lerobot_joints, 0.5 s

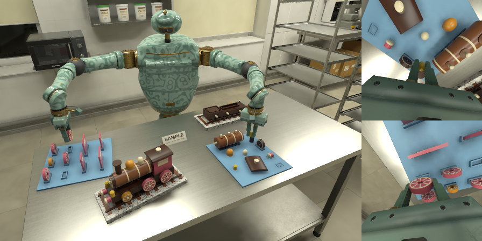R joints 111 59 -110 64 -110 99 -123, 564 -503 91, 0 0 -100, 99 13 0, 52. L joints 98 41 -88 59 122 -108 11, 629 367 86, 1 1 -100, -66 -75 -1, 15. Torso joints 254. Base. Camera 1509 -28 719, -85 6 -52, 8 100 -1
{"right_j1.pos": 111.3, "right_j2.pos": 58.6, "right_j3.pos": -109.8, "right_j4.pos": 64.1, "right_j5.pos": -110.4, "right_j6.pos": 98.6, "right_j7.pos": -123.5, "right_grip.pos": 48, "left_j1.pos": 98.5, "left_j2.pos": 41.4, "left_j3.pos": -87.9, "left_j4.pos": 59.3, "left_j5.pos": 122.1, "left_j6.pos": -107.8, "left_j7.pos": 11.2, "left_grip.pos": 14, "t1.pos": 254.1, "forward.pos": 0.0, "left.pos": 0.0, "turn_left.pos": 0.0}

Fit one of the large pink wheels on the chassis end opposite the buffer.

{"right_j1.pos": 115.6, "right_j2.pos": 62.0, "right_j3.pos": -105.8, "right_j4.pos": 90.8, "right_j5.pos": -116.1, "right_j6.pos": 104.5, "right_j7.pos": -80.2, "right_grip.pos": 44, "left_j1.pos": 105.3, "left_j2.pos": 53.4, "left_j3.pos": -92.1, "left_j4.pos": 95.4, "left_j5.pos": 128.3, "left_j6.pos": -110.6, "left_j7.pos": 30.2, "left_grip.pos": 10, "t1.pos": 253.7, "forward.pos": 0.0, "left.pos": 0.0, "turn_left.pos": 0.0}
